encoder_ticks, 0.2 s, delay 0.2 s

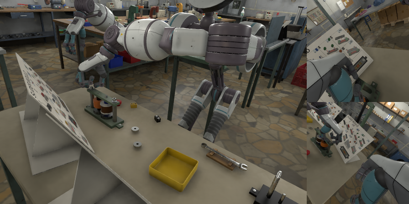R joints 17 78 42 115 90 -81 -1, 574 -531 204, 1 0 -100, 94 35 1, 51, tips 21 22 153, 30 93 155, 6 94 154. L joints 134 13 -98 103 66 -65 66, 691 -225 114, 0 2 -100, -85 52 1, 6, tips 24 -40 133, 27 -77 135, 9 -54 91. Torso joints 349. Base. Camera 1152 532 514, -67 -57 -47, -67 74 7
2243,2930,2522,3359,3076,1130,2033,51,21,22,153,30,93,155,6,94,154,3578,2197,928,3217,2797,1310,2803,6,24,-40,133,27,-77,135,9,-54,91,349,0,0,2048

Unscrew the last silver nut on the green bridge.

2242,2931,2520,3359,3075,1130,2033,51,21,22,153,30,93,155,6,94,154,3523,2238,974,3151,3021,1466,2249,6,24,-40,133,27,-77,135,9,-54,92,350,0,0,2048
